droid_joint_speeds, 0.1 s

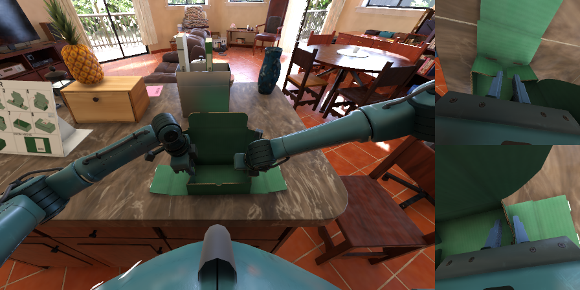R joints 98 28 -125 109 -130 58 -81, 496 -108 41, 51 1 -86, 2 -100 0, 25. L joints 54 31 -60 103 58 -91 153, 470 91 63, 17 -17 -97, 99 6 16, 22. Torso joints 498. Base. Head 0 43. Camera 110 0 511, 73 0 -68, 0 -100 0

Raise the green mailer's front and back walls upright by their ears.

[0.19, 0.08, 0.06, 0.15, 0.32, 0.06, -0.16, 0.77, 0.00, 0.00, 0.00, 0.01, 0.00, 0.00, 0.00, 0.79, 0.001, 0.000, 0.000, 0.00, 0.00, 0.00]
